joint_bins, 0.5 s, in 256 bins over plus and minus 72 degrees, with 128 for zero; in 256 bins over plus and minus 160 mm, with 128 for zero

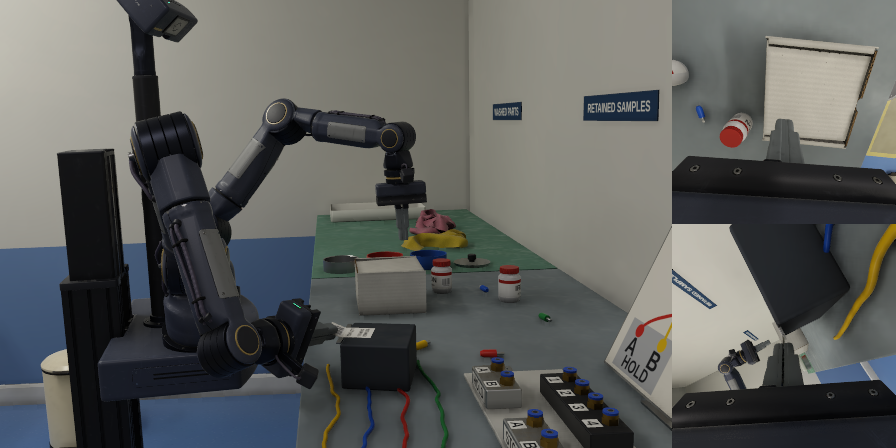R joints 96 27 19 108 48 88 -43, 280 -424 84, 71 69 -17, -35 14 -93, 0. L joints -20 43 17 70 -30 80 -57, 520 7 159, 4 0 -100, -99 14 -4, 0. Torso joints 465. Base. Camera 142 -1490 429, 14 98 -15, 99 -15 -4

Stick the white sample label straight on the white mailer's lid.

130 116 128 130 130 136 133 0 128 128 128 128 128 128 128 2 128 128 128 128
